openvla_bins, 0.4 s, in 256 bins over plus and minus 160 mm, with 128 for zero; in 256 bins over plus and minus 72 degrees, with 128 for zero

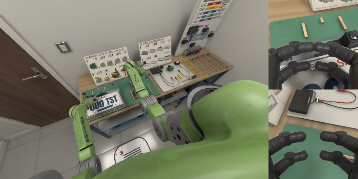R 109 -155 857, 56 6 82, 60 65 -46, 20, tips 19 -18 130, 18 18 131, -18 18 131, -18 -18 131. L -374 74 795, -11 -26 96, 99 -12 8, 0, tips 18 8 130, 18 -5 130, -18 -12 130, -18 11 130. Base. Camera 769, 0 -57 -82

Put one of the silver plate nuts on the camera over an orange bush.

128 128 128 128 128 128 41 128 128 128 128 128 128 128 128 128 128 128 128 128 128 128 128 128 128 33 128 137 129 128 117 129 128 121 130 128 135 129 128 128 128
